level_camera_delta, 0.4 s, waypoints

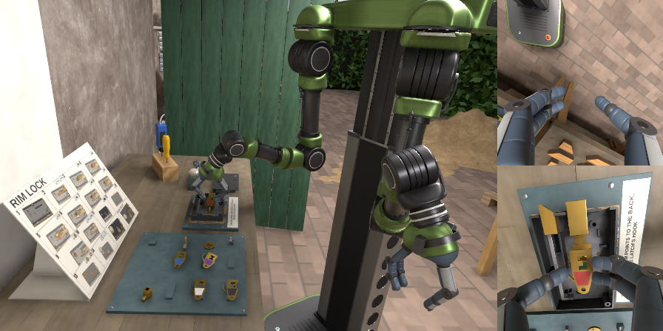R -109 575 1080, -3 100 -1, 100 3 2, 28, tips 0 -23 129, 12 22 130, -12 22 131. L 339 434 492, 0 100 0, 53 0 -85, 43, tips 0 31 145, 12 -29 146, -12 -30 146. Base. Camera 616, 2 37 93, 100 -6 0

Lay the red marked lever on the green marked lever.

R500502501500500500485t500506497i500496499m500496499 L500500500500499499499t500500500i500500500m500501500 B500500500
